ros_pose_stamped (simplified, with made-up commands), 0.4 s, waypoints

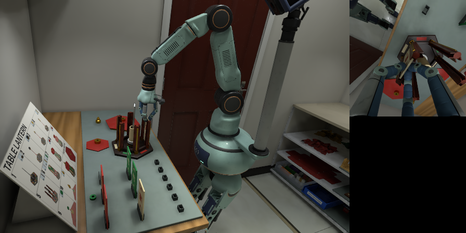R 366 -102 170, -2 1 -100, 100 -2 -2, 4, tips 0 -14 147, 7 4 146, -7 5 146. Base. Camera 664 823 626, -40 -82 -40, -92 38 13
pose: {position: {x: 0.3659, y: -0.1023, z: 0.1697}, orientation: {x: -0.716, y: -0.699, z: 0.005, w: 0.009}}
gripper: {position: 0.0044}
thumb: {thumb_x: 0.0000, thumb_y: -0.0135, thumb_z: 0.1475}
index: {index_x: 0.0074, index_y: 0.0044, index_z: 0.1462}
middle: {middle_x: -0.0071, middle_y: 0.0046, middle_z: 0.1460}
base: {forward: 0.0000, left: 0.0000, turn_left: 0.000}

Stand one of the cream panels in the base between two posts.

pose: {position: {x: 0.3657, y: -0.0843, z: 0.1955}, orientation: {x: -0.716, y: -0.699, z: 0.005, w: 0.009}}
gripper: {position: 0.0286}
thumb: {thumb_x: 0.0000, thumb_y: -0.0215, thumb_z: 0.1471}
index: {index_x: 0.0194, index_y: 0.0114, index_z: 0.1462}
middle: {middle_x: -0.0188, middle_y: 0.0106, middle_z: 0.1468}
base: {forward: 0.0000, left: -0.0002, turn_left: 0.000}
